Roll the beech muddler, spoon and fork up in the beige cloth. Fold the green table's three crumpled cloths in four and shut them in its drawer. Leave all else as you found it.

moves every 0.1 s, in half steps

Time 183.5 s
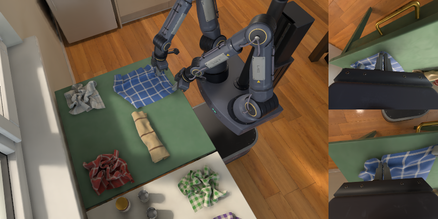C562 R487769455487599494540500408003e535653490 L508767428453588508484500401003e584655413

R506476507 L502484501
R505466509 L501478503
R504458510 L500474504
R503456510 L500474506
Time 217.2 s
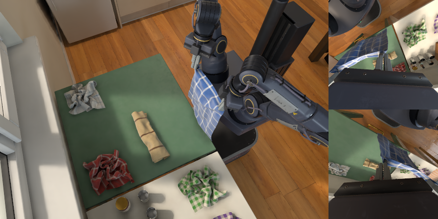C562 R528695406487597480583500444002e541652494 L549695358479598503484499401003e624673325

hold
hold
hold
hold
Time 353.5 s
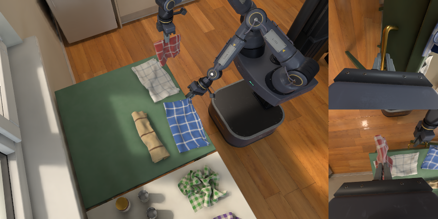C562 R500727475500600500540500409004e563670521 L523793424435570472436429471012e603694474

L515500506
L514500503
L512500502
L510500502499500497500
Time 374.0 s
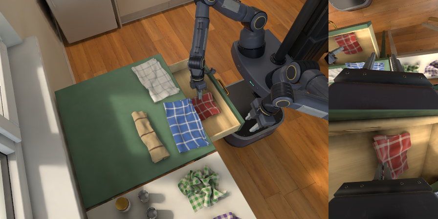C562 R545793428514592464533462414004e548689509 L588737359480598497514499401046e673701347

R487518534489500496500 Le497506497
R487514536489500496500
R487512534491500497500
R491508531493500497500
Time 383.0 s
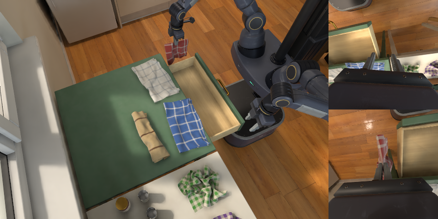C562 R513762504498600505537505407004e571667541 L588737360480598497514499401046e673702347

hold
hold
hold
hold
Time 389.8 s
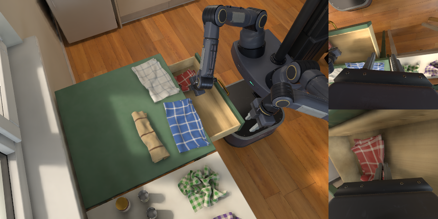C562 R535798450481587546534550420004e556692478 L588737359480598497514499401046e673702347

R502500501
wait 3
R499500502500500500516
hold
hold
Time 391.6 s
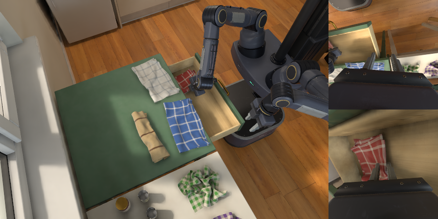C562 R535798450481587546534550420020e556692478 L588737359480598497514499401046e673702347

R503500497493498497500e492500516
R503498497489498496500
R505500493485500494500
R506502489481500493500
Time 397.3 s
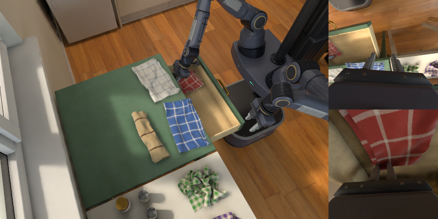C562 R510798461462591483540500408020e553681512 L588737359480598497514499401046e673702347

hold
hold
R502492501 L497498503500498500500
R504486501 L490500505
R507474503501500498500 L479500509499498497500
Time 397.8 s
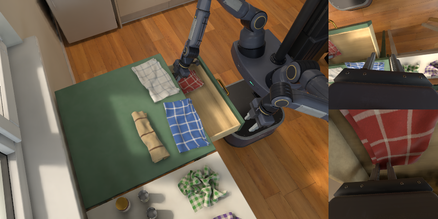C562 R510797461462591483540500408020e553680513 L587737360480598497515500401046e672701346

R511464506501500496504 L470500512499496497500
R520454510505500493500 L458500514501496496500
R528446510506500489508 L449502515501494496500
R534442511506500483500 L444504518501494496500
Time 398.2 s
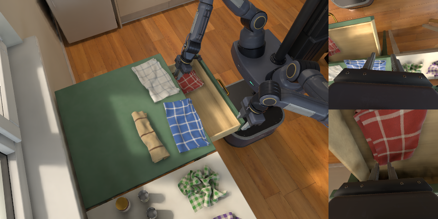C562 R513789462465593485540501408024e558675519 L579737362483599497517500401046e661699347

R536444513508500479504 L446504518500494496500
R529440509507500481500 L447506517500496496500
R516436504506500485504 L447508517501496496500
R506430500504500489500 L444508518501496496500
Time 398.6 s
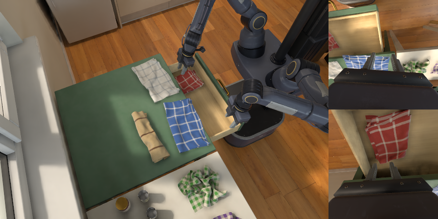C562 R519774464478597491540500408036e562671525 L566739365488599497521500402046e647699348

R501432498503500491500e513492516 L447508517501496498500
R499438497503500493500 L447510517501496498500
R493450497503500493506 L447512517501496496500
R476454489503498493500 L447512517500496496500
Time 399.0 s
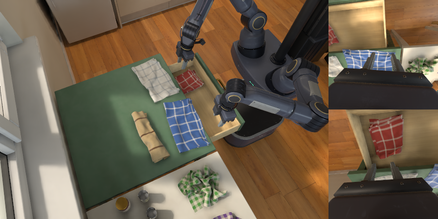C562 R518761464484598493540500408042e565669528 L554742368491600498524500403046e633701351

R459462483502498494500 L449514515
R445466475501498496500 L449518515501498498500
R437472474503496497504 L448520515501498496500
R434480471504496495500 L449522515501498496500
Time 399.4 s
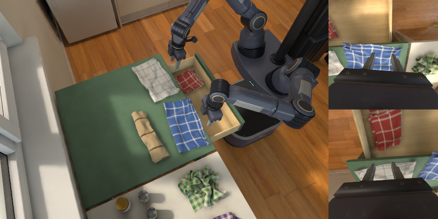C562 R507754458488599495542500409046e559673522 L542746371494600498526500404046e621704356

R435486474502498494500 L451524516501498498500
R440494473501498496500 L451528516501496498500
R443504477501498498500 L449528515
R447512476501498496500 L452528514499498497500
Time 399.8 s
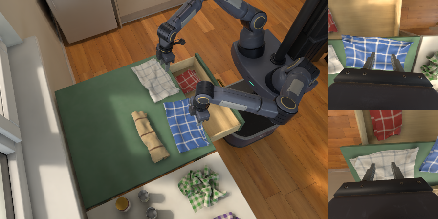C562 R494753452492600496544500410046e552683512 L531752374496600499528500404046e610708362

R448518479 L455528513
R454520481503498499500 L461526513501500498500
R465518485503498499500 L471522509501500498500
R479514488 L483514506
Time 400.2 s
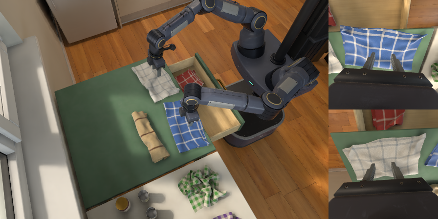C562 R484757448495600497545500411046e547694501 L522758376499600499529500404046e601712369

R487510495500500500500 L490508505
hold
R500500500
L502498501
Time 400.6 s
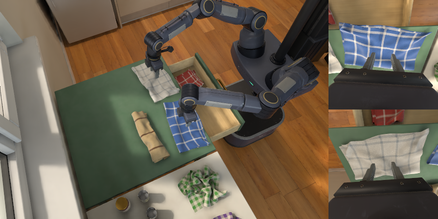C562 R482759447495600498545500411046e546697499 L521759376498600499529500404046e599712370

hold
R502498501
hold
L503498499
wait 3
R502502501 L502502501
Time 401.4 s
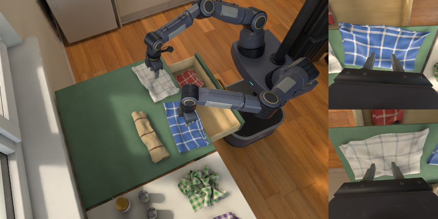C562 R482759447495600498545500411046e546697498 L521759376498600499529500404046e599712370

R502506501 L502506501
R502512501501500498500 L501514503
R502518501 L500518504
R503526499 L500524504
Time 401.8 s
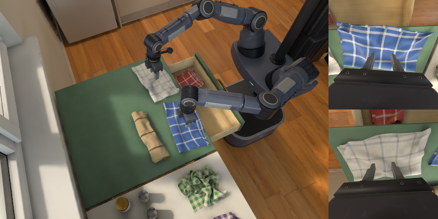C562 R482761446496600498545500411046e545698498 L521762376499600499529500404046e599714370

R502530501 L499528504
R500528500501500498500 L499528504
R500524500 L500522504
R503516499 L501514503
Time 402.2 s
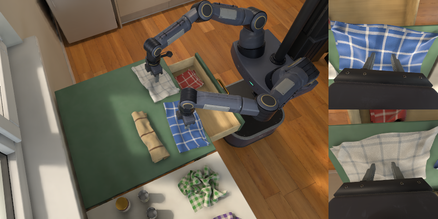C562 R482768446497600498545500411046e544701497 L520768377498600499529500404046e599716369

R504508501 L501508503
Re493512502
Le495510502
hold
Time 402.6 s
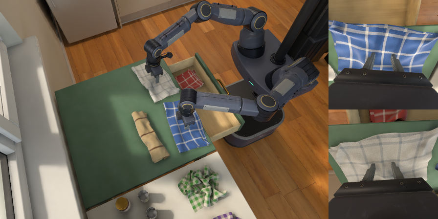C562 R482769446497600498545500411046e543702498 L520769377498600499529499404046e599718369

hold
hold
R502498501
R502500501 L502500501
R502504501 L502504501
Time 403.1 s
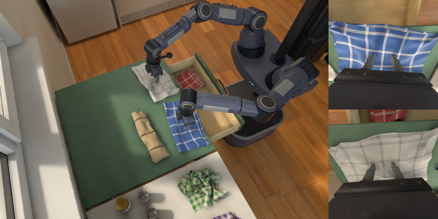C562 R482769446497600498545500411046e543702498 L520769377498600499529500404046e599718369

R502506501 L502506501
R502506501 L502506501
R502506501 L502508501
R502508501
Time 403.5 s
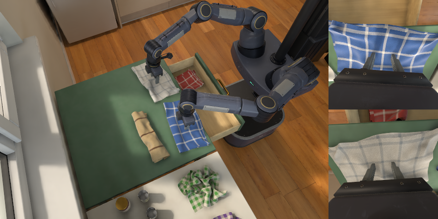C562 R482770446497600498545500411046e543703498 L520770377498600499529500404046e599718369

R502508501500500500495 L502508501500500500495
hold
L502506501
hold
hold
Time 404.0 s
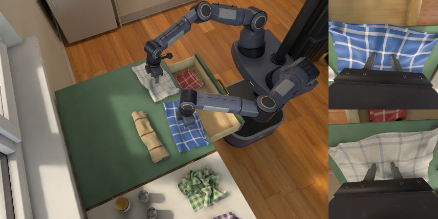C562 R482770446497600498545500411042e543703498 L520770377498600499529500404043e599719369

R502506501
R502506501500500500495 L503506499500500500495
hold
hold
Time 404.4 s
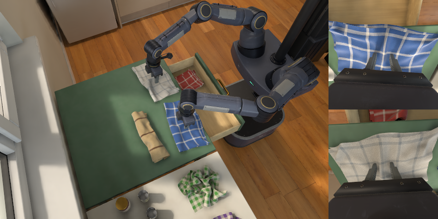C562 R482770446497600498545500411037e543703498 L520770377498600499529500404037e599719369

hold
R502506501500500500496 L502506501501500498496
hold
hold
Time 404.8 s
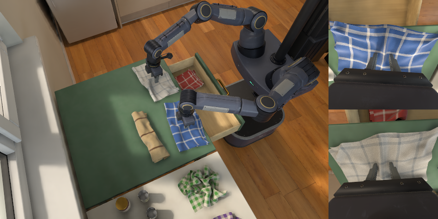C562 R482770446497600498545500411034e543703498 L520770377499600500529500404034e598719369

hold
R502506501500500500495 L502506501500500500495
hold
hold
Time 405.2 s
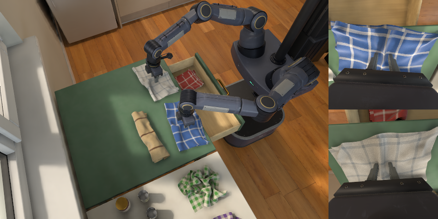C562 R482770446497600498545500410029e543703498 L520770377499600500529500404029e598719369

hold
R502506501500500500495 L502506501500500500495
hold
hold
hold
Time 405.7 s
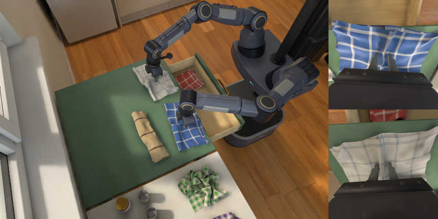C562 R482770446497600498544500410025e543703498 L520770377498600500529500404025e598719369

R502506501500500500495 L502506501500500500495
hold
hold
hold
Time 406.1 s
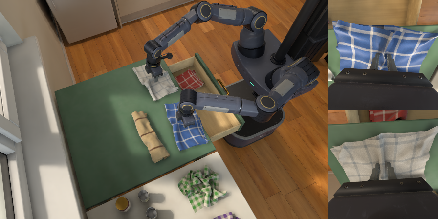C562 R482770446497600498544500410020e543703498 L520770377498600500529500404021e598719369

R502506501500500500496 L502506501500500500495
hold
hold
hold
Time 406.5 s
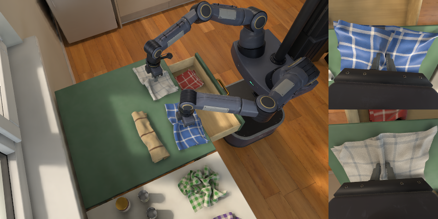C562 R482770446497600498544500410017e543703498 L520770377498600500529500404017e598719369

R504508501500500500495 L502506501500500500495
hold
R502506501
hold
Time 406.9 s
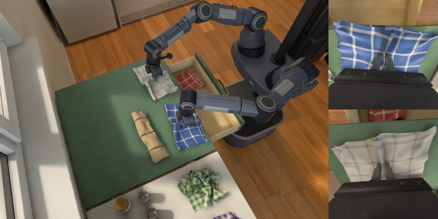C562 R482770446497600498544500410013e543703498 L520770377498600500529500404013e598719369

R504506501500500500496 L502506501500500500495
R504506501500500500504
hold
hold
R501508503501498498490 L504506500500500500497
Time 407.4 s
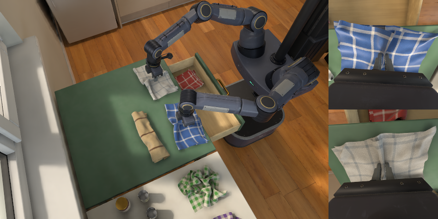C562 R482770446496600498544500410012e543703498 L520770377498600500529500404009e599719369

hold
R502506501500500500496 L502506501
hold
R501506503502500501495
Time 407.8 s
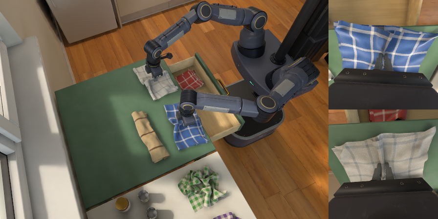C562 R482770446497600498544500410011e543703498 L520770377498600500529500404005e599719369

L502506501498500499490
R502506501500500500500
hold
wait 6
R503502503 L502504501
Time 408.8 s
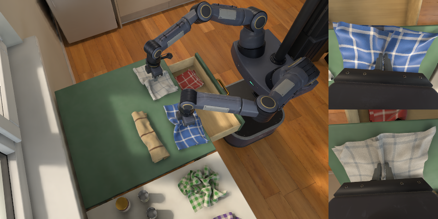C562 R482770446497600498544500410011e543703497 L520770377498600499529500404003e599718369

R503498503 L502500501
R504490501 L502490501501500498500
R504478501 L504480500
R504466501 L504470501
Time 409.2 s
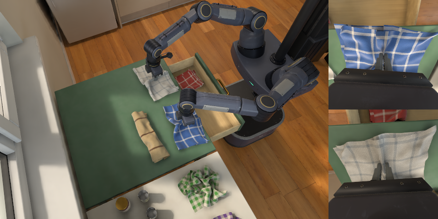C562 R482768446497600499544500410011e544702498 L520768377499600500529500404003e598717370

R506460502 L504462501501500498500
R506460502 L502460501
R505462504 L502462501
R503466503 L501466503
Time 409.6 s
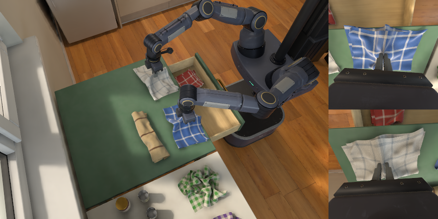C562 R483760446497600498544500410011e545698498 L520760377500600500529500404003e598713372

R504472501 L503472503501500498500
R504480501500498500500 L502480501
R504488501 L502488501
L502494501
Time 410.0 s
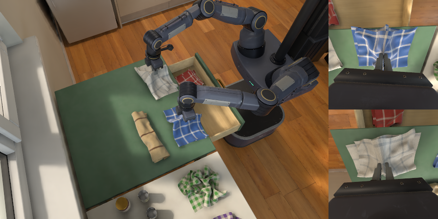C562 R483756447497600499545500411011e546697497 L520756377501600501529500404003e597711374

R502498501
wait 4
R504500501
hold
R504498501
hold
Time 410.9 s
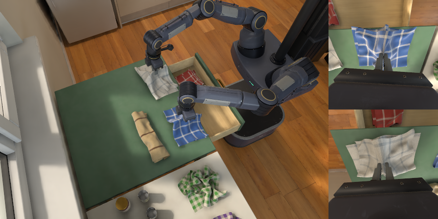C562 R483755447497600499545500411011e546697497 L520755377501600500529500404003e597711374

hold
hold
L502492501
R502500501 L502484501
R502502501 L504472501
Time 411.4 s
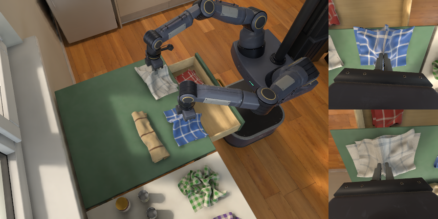C562 R483756447497600499545500411011e546697497 L520753377501600500529500404003e597711374

R502504501 L504462501499502502500
R504504501 L504452501
R504506501 L506444502
R502506501 L507442503
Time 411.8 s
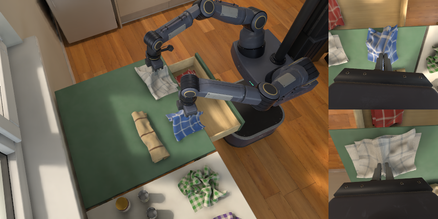C562 R483757447497600499545500411011e546697497 L521743377500600500528500404003e597706376

R502506501 L510446502
R502506501 L518448498500498500500
R502506501 L527452495
R502508501 L540454489500496500500
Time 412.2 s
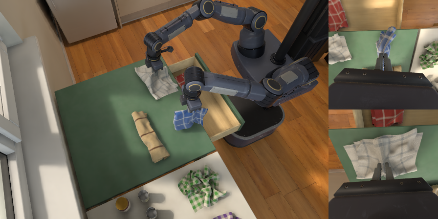C562 R483758446497600499545500411011e545698497 L524733377500600500529500404003e598700378

R502506501 L551462483500496500500
R502506501 L556476480500496500500
R502506501 L556490480500496500500e552482458
R502508501 L554498480500496500500e553482460
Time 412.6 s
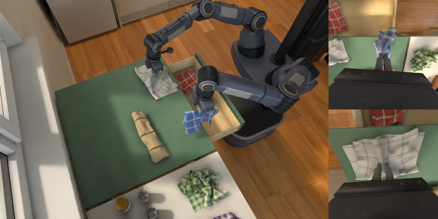C562 R483760446497600499545500411011e545698498 L535728373499600500532500405003e609696369

R502506501 L555502478500496500500
R500506500 L557504479
R500506500 L560506475501498498500
R502506501 L558506475501498498500
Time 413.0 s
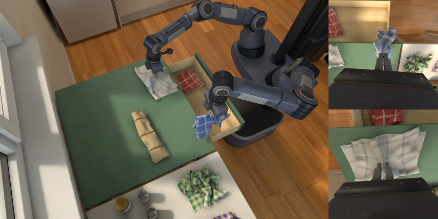C562 R483762446497600499545500411011e545699497 L548729368500600500534500406003e622694360

R502506501 L557508474500496500500
R502508501 L557510474
R502506501499502502500 L556510476500498500500
R501508503 L553512477501498498500
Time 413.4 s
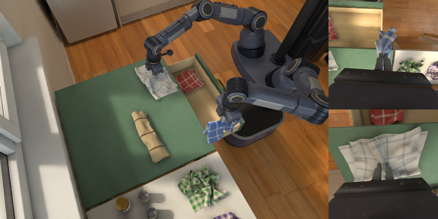C562 R483764446496600498544500410011e545700497 L560732362499600500536500407003e635693355

R501506503 L551514478501496498500
R501508503 L551522476500496500500
R502506501 L553528477500496500500
R499506502 L551534476
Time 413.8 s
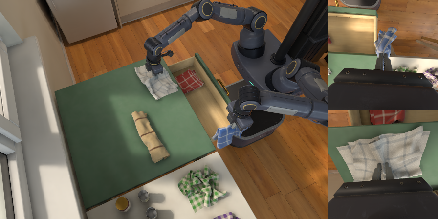C562 R483766446497600498544500410011e544700498 L571738357500600500538500408003e647693351

R499506502 L546538479500498500500
R499506502 L538544484500498500500
R502506501 L525544490500498500500e523524485
R501508503 L514546492
